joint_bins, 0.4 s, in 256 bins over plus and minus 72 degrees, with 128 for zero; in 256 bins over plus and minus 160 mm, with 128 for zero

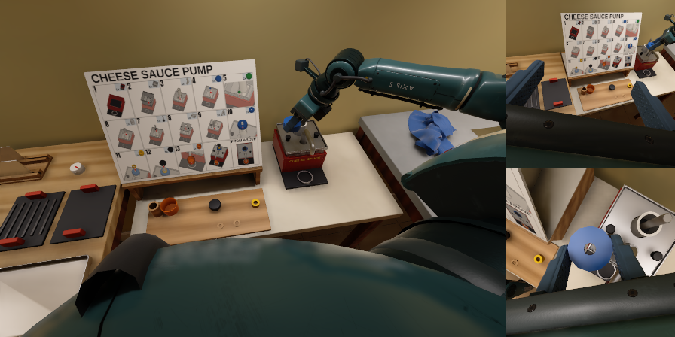R joints 60 73 -70 104 -102 58 5, 495 -345 226, 39 19 -90, 44 -90 -1, 50. L joints 14 52 58 142 -71 98 7, 291 295 532, 72 -56 -40, -63 -78 -6, 110. Torso joints 483. Base. Head -25 52. Camera 97 -32 644, 56 -26 -79, -42 -91 0

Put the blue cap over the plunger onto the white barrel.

137 122 127 96 147 133 93 96 128 128 128 128 128 128 128 255 128 128 128 128 128 128
